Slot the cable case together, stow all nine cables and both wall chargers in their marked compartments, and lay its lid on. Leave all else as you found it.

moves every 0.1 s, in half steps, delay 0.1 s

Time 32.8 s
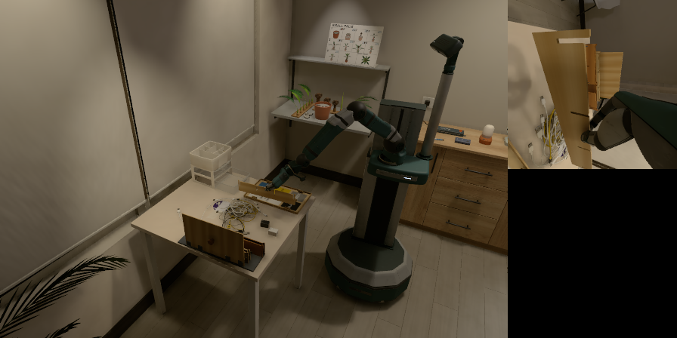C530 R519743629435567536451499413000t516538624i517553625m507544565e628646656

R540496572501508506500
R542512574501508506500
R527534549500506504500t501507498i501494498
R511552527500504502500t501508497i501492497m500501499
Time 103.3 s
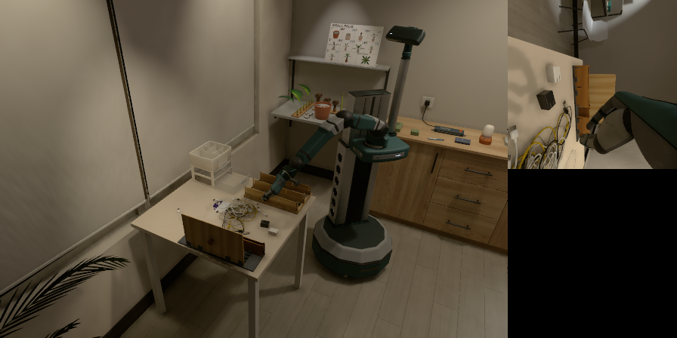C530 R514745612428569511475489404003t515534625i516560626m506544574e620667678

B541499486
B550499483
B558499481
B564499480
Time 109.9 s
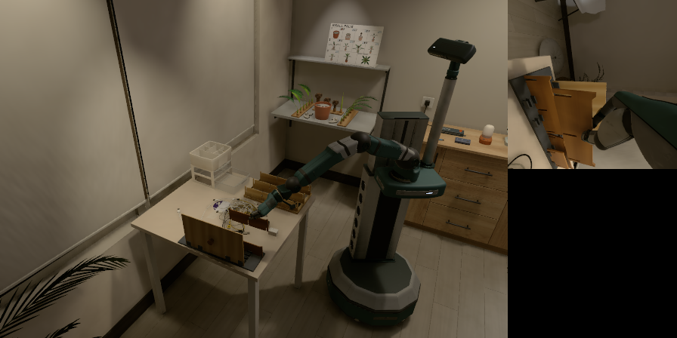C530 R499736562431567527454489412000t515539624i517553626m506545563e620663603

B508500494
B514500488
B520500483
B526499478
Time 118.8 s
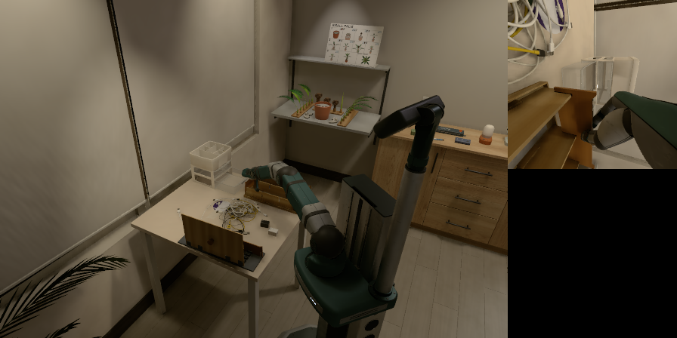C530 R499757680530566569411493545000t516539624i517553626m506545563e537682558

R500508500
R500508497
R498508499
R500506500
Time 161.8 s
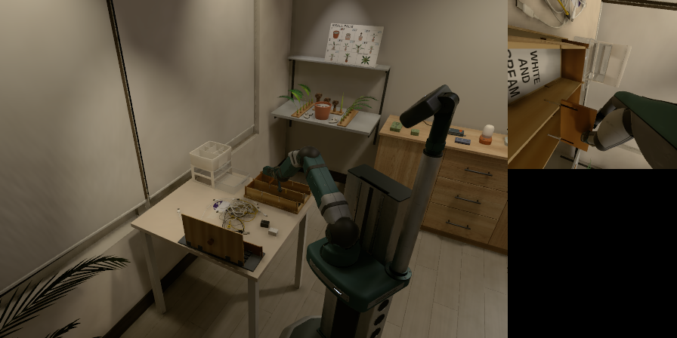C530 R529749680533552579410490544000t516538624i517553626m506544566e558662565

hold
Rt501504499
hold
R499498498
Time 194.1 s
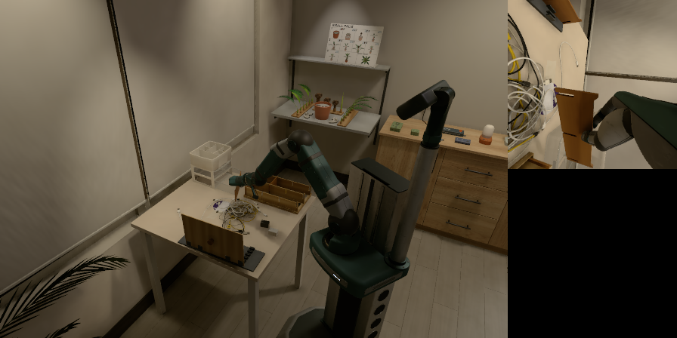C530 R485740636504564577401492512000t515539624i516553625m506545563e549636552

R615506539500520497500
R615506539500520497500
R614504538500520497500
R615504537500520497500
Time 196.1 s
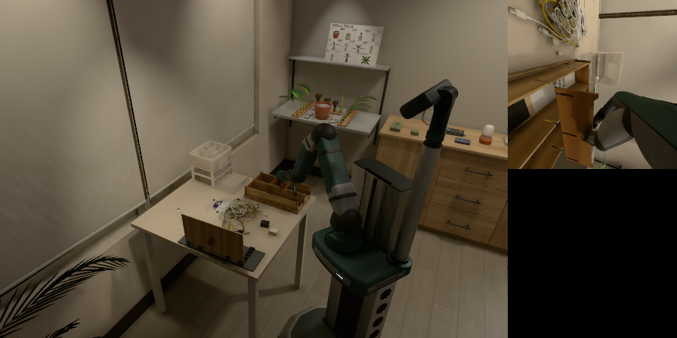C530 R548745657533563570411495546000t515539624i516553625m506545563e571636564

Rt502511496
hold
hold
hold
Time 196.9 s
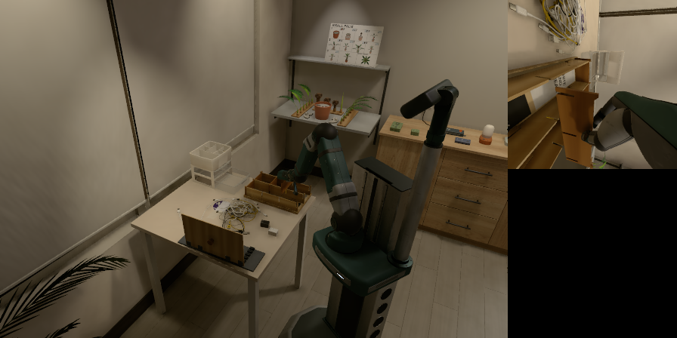C530 R548745657533563570412495546000t516539624i516553625m506545563e571636563

R481498485
R492500494500500503500
hold
hold
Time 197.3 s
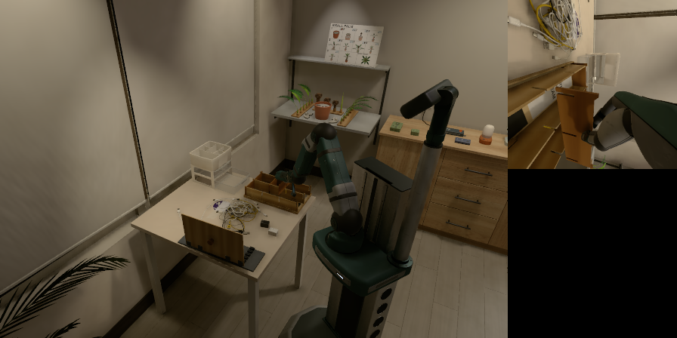C530 R544745654530564570412491546000t516539624i516553625m506545563e570635563

R497506497499498499500
R496514496
R496516496
R497514497
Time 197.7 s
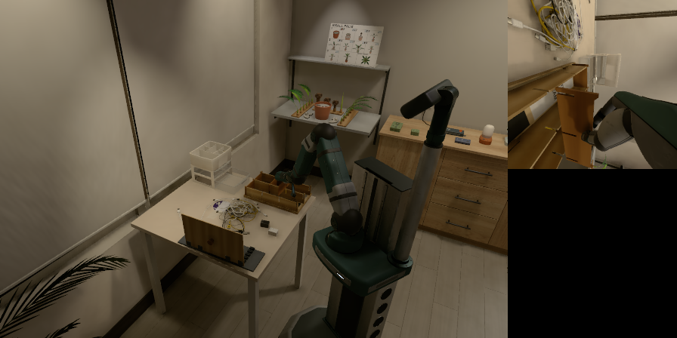C530 R544746654530565570412492546000t516539624i516553625m506545563e570636563

R500510497
R501510499
R500508500
R500506500
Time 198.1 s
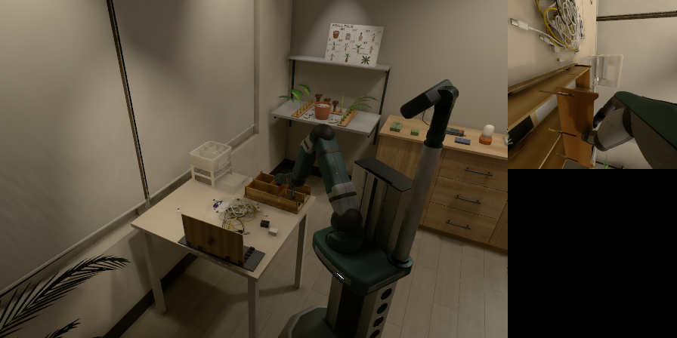C530 R544749653530565570411492546000t516539624i516553625m506545563e569637564

R500506500
R500508500
hold
hold
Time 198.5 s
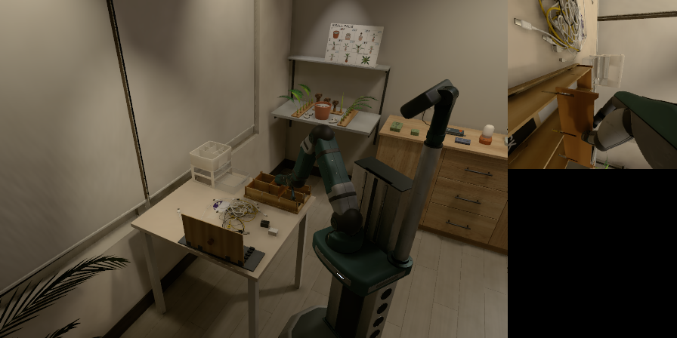C530 R544750653530565570411492546000t516539624i516553625m506545563e569638565

hold
R500508500
R500518500
R501520501
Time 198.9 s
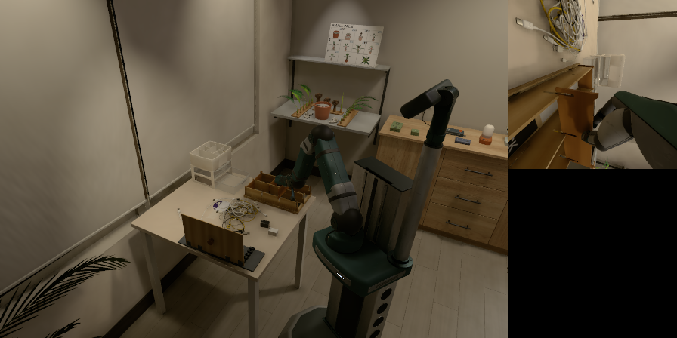C530 R544752653530565570411492546000t516539624i516553625m506545563e569639566

R501516501
R501514501
R503514503
R501510504
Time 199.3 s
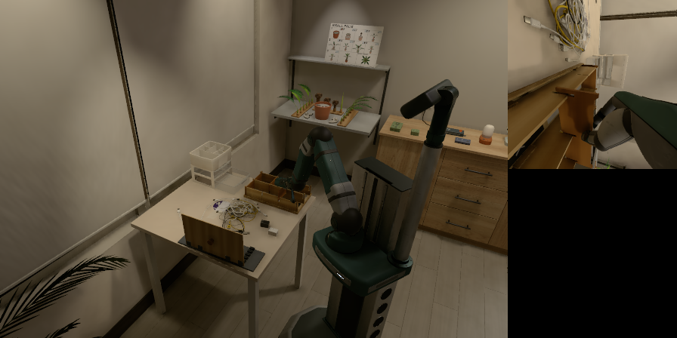C530 R544755654530564570412492546000t516539624i516553625m506545563e568641568

R501508501
R499506499
R500508497
R500508500
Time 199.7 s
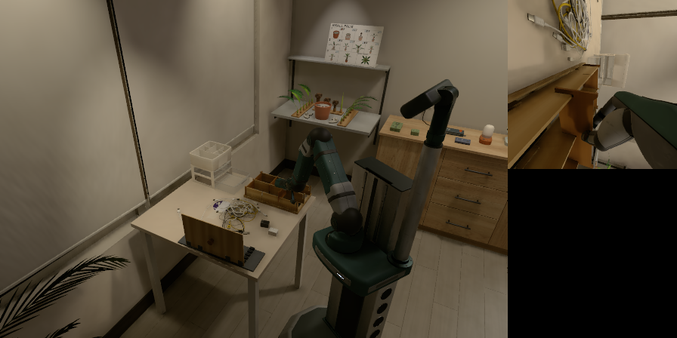C530 R544757654531564570412492546000t516539624i516553625m506545563e568643570

R501506501
R500506500
R499506499
R499508499
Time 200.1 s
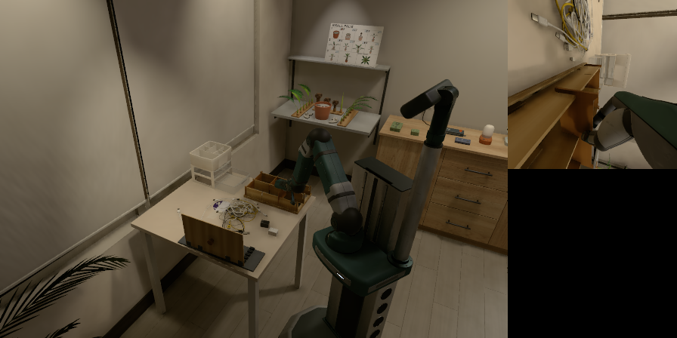C530 R544759654531564570412492546000t516539624i516553625m506545563e567644571

R500506500
hold
hold
hold
R500490500
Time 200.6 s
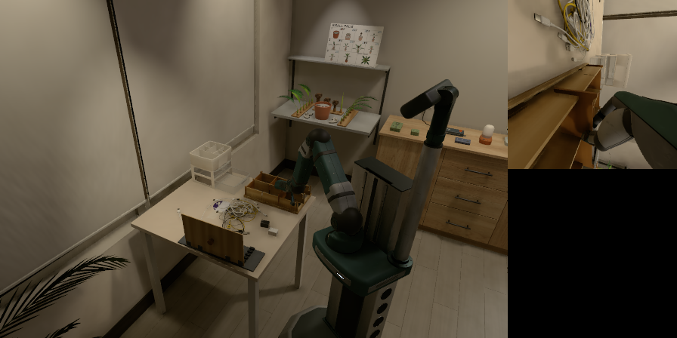C530 R544759654531564570412492546000t516539624i516553625m506545563e567645571

R501482501
R503486503500500500500
R503494506
R501500504
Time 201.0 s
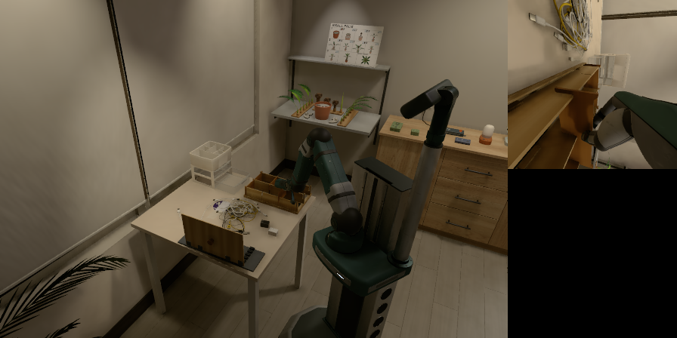C530 R544757654531564570412492546000t516539624i516553625m506545563e568643570

R501502501500500500500
R497504494
R495506491500498500500
R499504496
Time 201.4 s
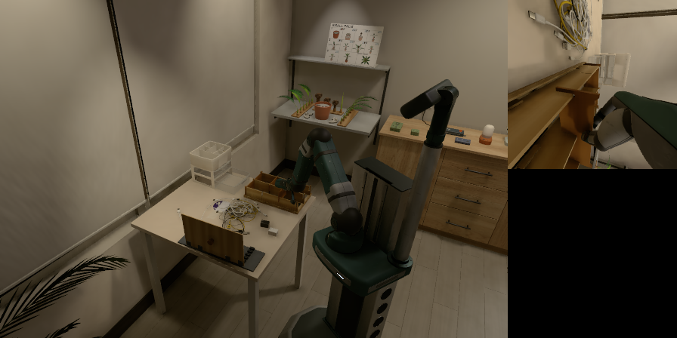C530 R544758654531565570412492546000t516539624i516553625m506545563e567644570

R504504504500500500500
R501504501
R497504494
R499504496
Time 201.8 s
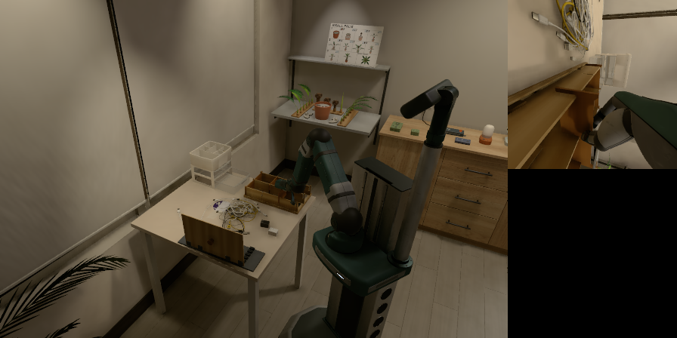C530 R544759654531564570411492546000t516539624i516553625m506545563e567644571

R501504501
R501504504
R500504500
hold
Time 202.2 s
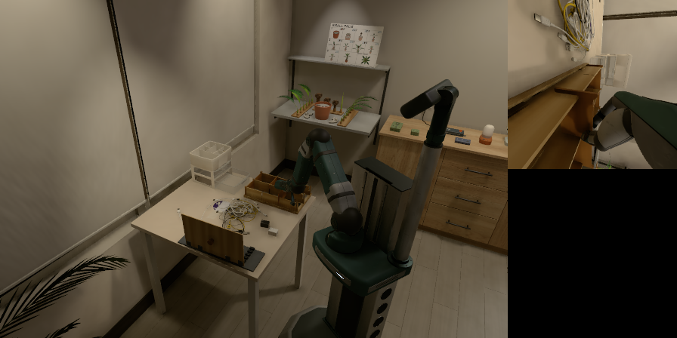C530 R544759654531564570411492546000t516539624i516553625m506545563e567645571

hold
hold
R500506500
R501510501
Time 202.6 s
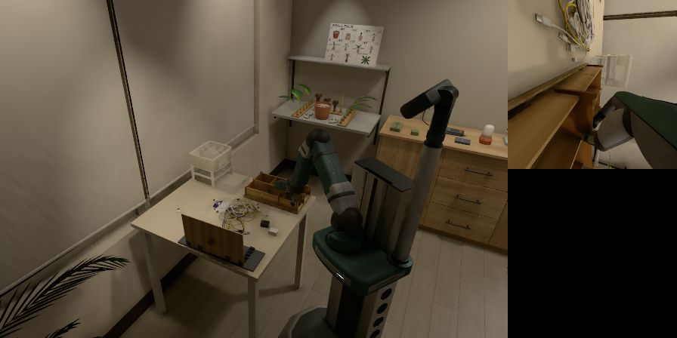C530 R544760654531564570411492546000t516539624i516553625m506545563e567645571

R500514503
R500514503
R500514500
R500514500
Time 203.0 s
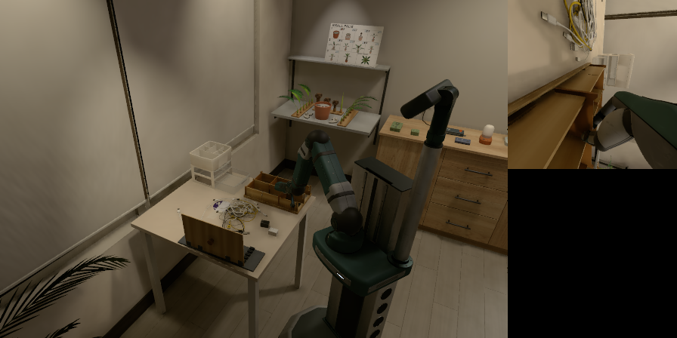C530 R544763654531564570412492546000t516539624i516553625m506545563e567647573

R500512500
R500508500
hold
hold
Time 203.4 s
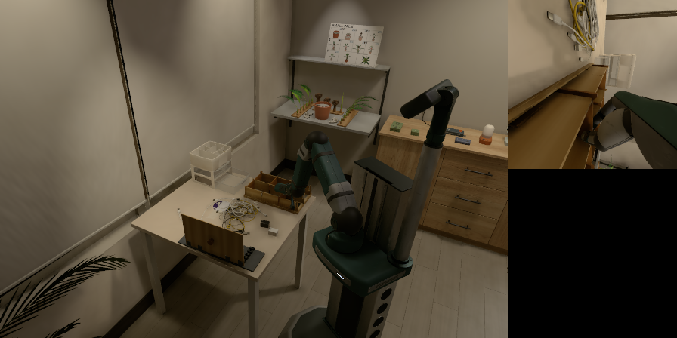C530 R544765654531564570412492546000t515539624i516553625m506545563e566649574

hold
Rt501506498i501495498
Rt500499500i500499500
Rt500498500i500502500
Rt500496500i499504500
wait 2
Ri500503500m500499505
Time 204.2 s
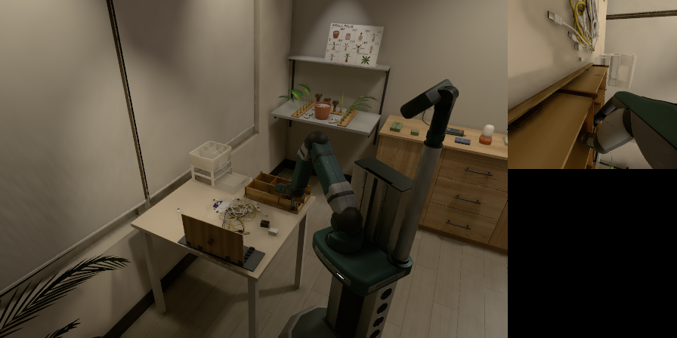C530 R544765654531564570412492546000t515535624i516556625m506545563e566649574

Rm500499504
R500496500m500499508
R500492500
R500482500m500501504
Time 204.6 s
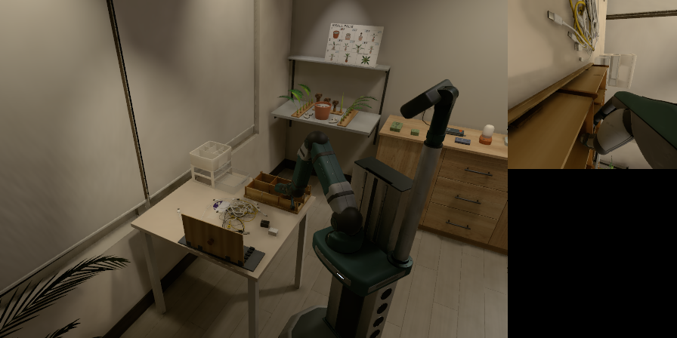C530 R544765654531564570412492546002t515535624i516559625m506543568e566649574

R500472500m500500502
R500452500m500500502
R501428499
R496408493500498500500
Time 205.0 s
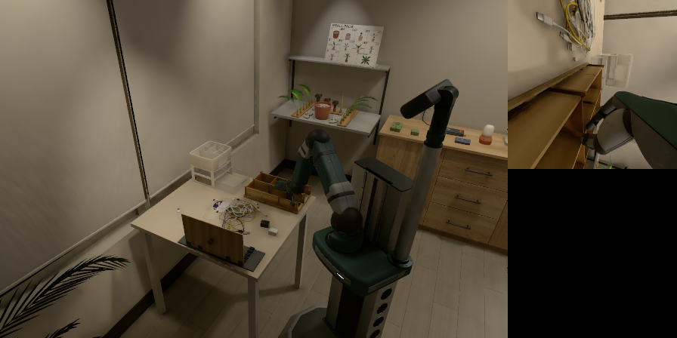C530 R544757654531564570411492546002t515534624i516559625m507543573e568641568

R486402480500496500500m500500501
R468410461500490497500
R450430437500484497500
R437446419500480497500
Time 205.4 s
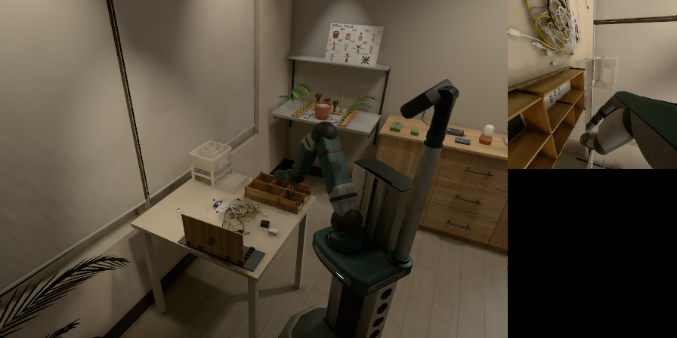C530 R540738649528564572409493541002t515534624i516559625m507543574e570629554

R430454412500478497500
R428456411500476497500
R427458409500476497500
R426462408501474499500
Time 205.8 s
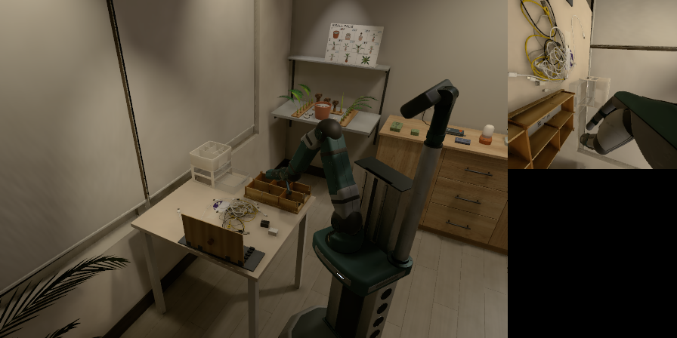C530 R526728631518563576404495527002t515534624i516559625m507543574e570621539

R424466406503474497500
R423472405502472496500
R423478405500472497500
R420486402501470499500
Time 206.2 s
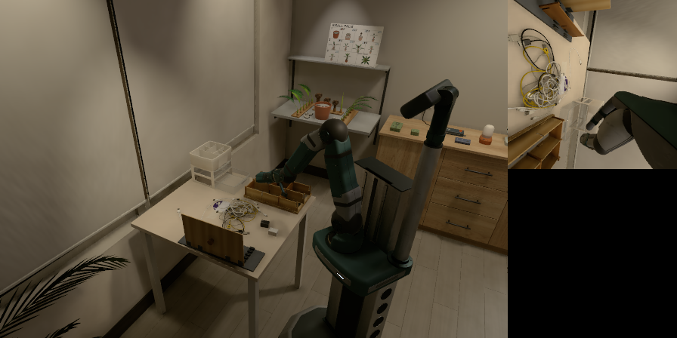C530 R511721612505561579400497508002t515534624i516559625m507543574e572617528

R419494401501470499500
R420500399502468496500
R422500401502468496500
R420502399501468499500
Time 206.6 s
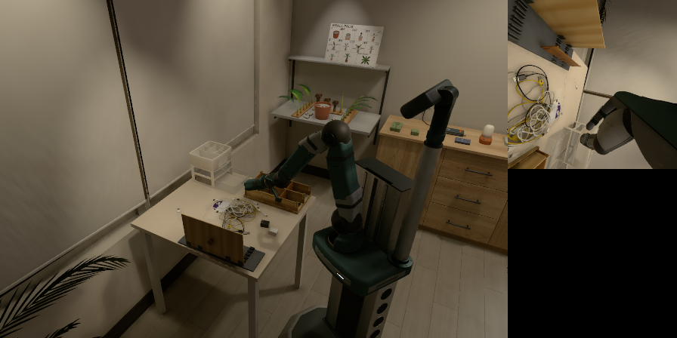C530 R497720595492560579400499490002t515534624i516559625m507543574e572617523

R420502399501470499500
R419502398501468499500
R419502398501468499500
R419502398503470500500
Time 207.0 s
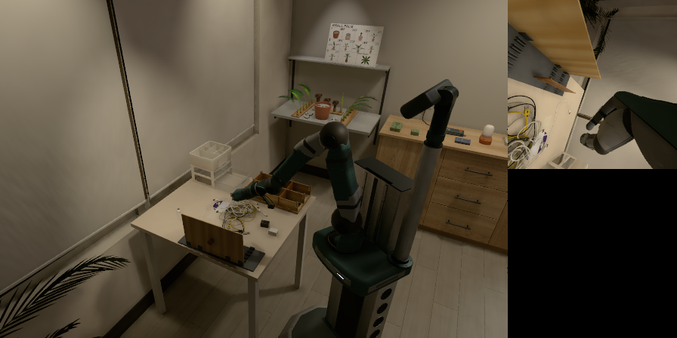C530 R481720576476559577405501469002t515534624i516559625m507543574e569617520

R419502398503470500500
R420502399501472499500
R419500398501472499500
R420502399503472500500
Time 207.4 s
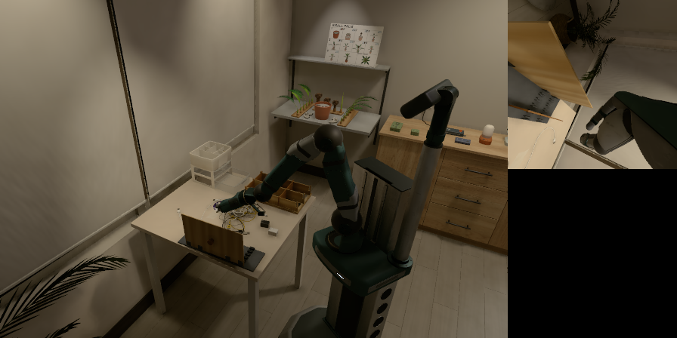C530 R465720557462558572413503451002t515534624i516559625m507543574e563618517

R420504399503474500500
R423508399503474500500
R424510401503476500500
R426512402503476500500
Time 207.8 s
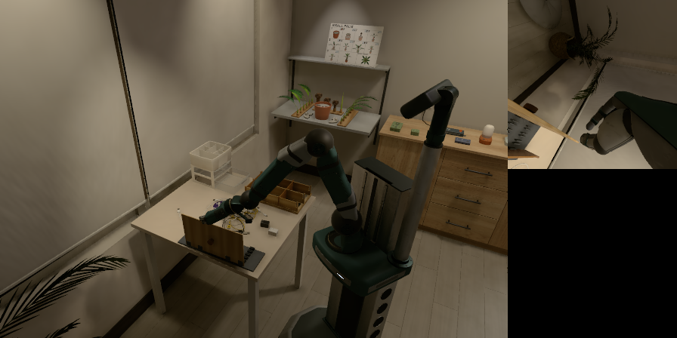C530 R448721535448557564425505435002t515534624i516559625m507543574e553622513

R426516405503478500500
R429520405503480500500
R429522405503480500500
R429524405503482500500
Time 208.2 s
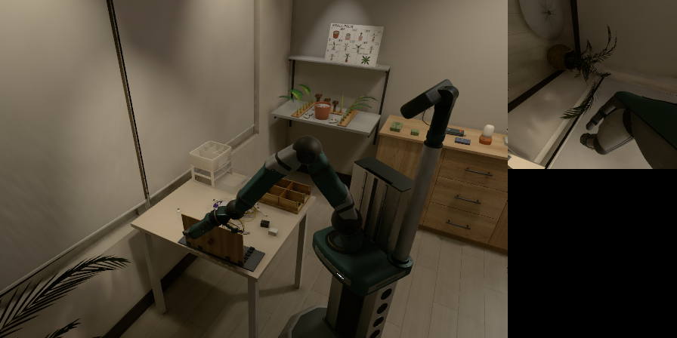C530 R433724517440555558435507425002t515534624i516559625m507543574e542627508

R427524406503482500500
R428524408503482500500
R431524408503484500500
R445520425501488501500
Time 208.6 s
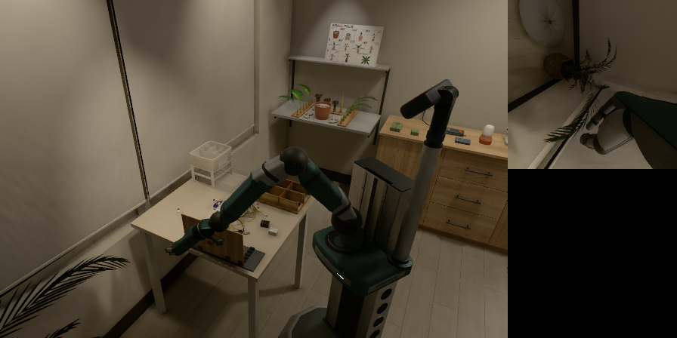C530 R420728501434555552443510418002t515534624i516559625m507543574e534634504

R471512458
hold
R500500494
hold
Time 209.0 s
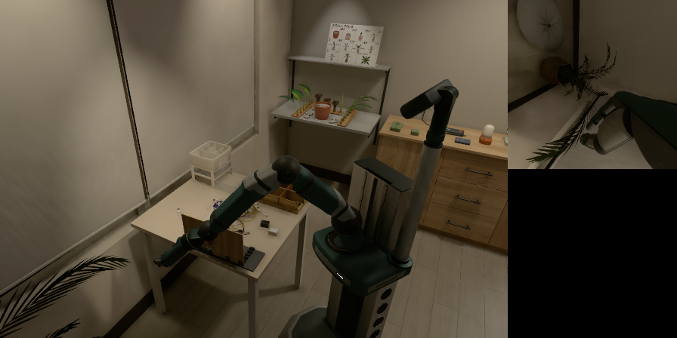C530 R413730492431554549447510415002t515534624i516559625m507543574e529639500

B498500501
B494500507
B486500515
B478500524
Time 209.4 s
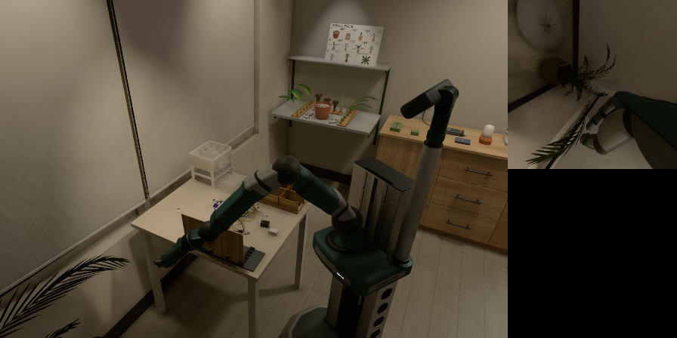C530 R414730490431554548449510415002t515534624i516559625m507543574e531639500

R504498499 B471499532
B464499541
B457498547
R500498500500500500500 B450498553
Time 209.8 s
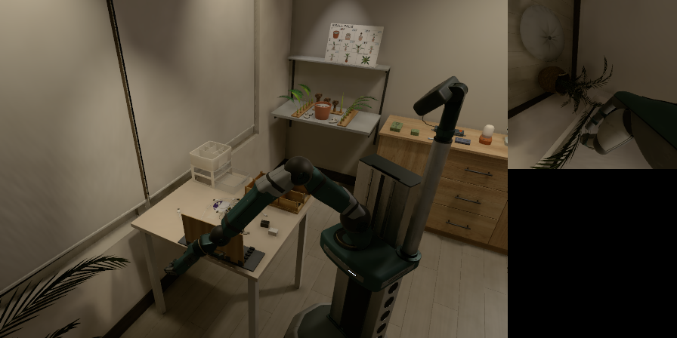C530 R426730479427554542456510411002t515534624i516559625m507543574e541639499

R502498499 B445497560
B440496565
B436496570
B431495573
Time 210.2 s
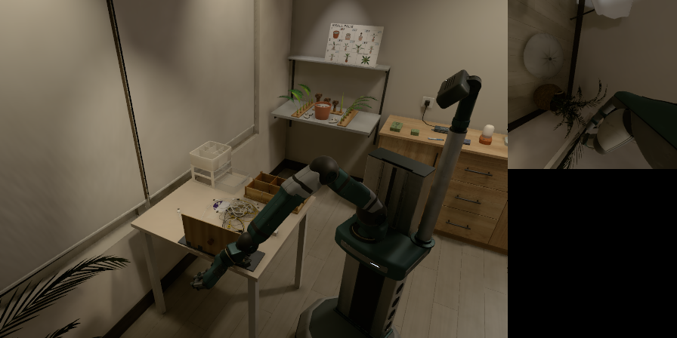C530 R458730460420554527474510404002t515534624i516559625m507543574e570639502

B428495577
R502498499 B426494580
B425494580
B423494582
